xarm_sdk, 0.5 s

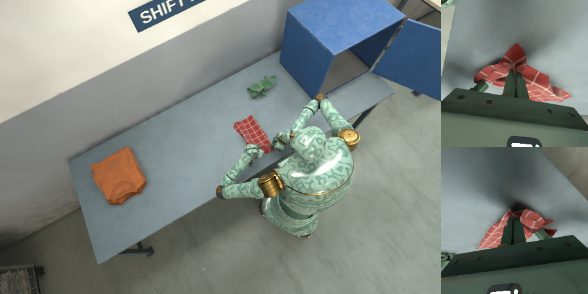R 363 21 35, 32 34 -88, -71 70 1, 2. L 382 125 33, 24 -37 -90, 84 54 0, 2. Base. Camera -107 479 1547, 39 -9 -92, -47 -87 -11
right.set_servo_cartesian([362.8, 21.4, 34.6, 179.1, 28.1, -135.2])
right.set_gripper_position(12)
left.set_servo_cartesian([382.3, 124.7, 33.5, -179.9, 26.2, 122.7])
left.set_gripper_position(17)
base.move(0.0, 0.0, 0.0)

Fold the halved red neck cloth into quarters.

right.set_servo_cartesian([358.5, 21.1, 21.0, 179.1, 28.0, -135.3])
right.set_gripper_position(0)
left.set_servo_cartesian([378.7, 125.6, 19.6, -180.3, 25.9, 122.6])
left.set_gripper_position(0)
base.move(0.0, 0.1, 0.0)
